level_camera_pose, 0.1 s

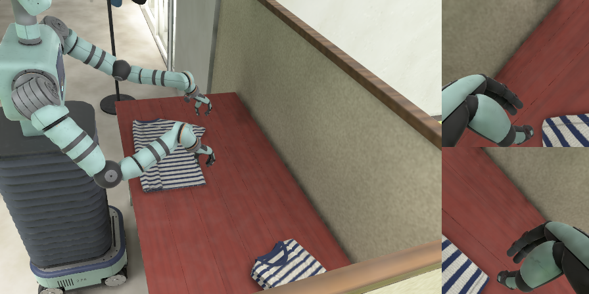R 33 913 982, -1 100 0, 96 0 28, 23, tips 12 22 105, 18 57 106, 4 57 106. L 15 913 1336, 0 100 0, -96 0 -28, 26, tips 12 -20 104, 17 -59 105, 4 -59 105. Base. Camera 1818, 7 64 77, 99 -11 0
R508728495499600500596500528023t500500500i500500500m500500500 L504728584500600500404500472026t500500500i500500500m500500500 B500500500

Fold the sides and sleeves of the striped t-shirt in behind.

R508733495500600500596500528023 L504733584500600500404500472026i500501500m499499500
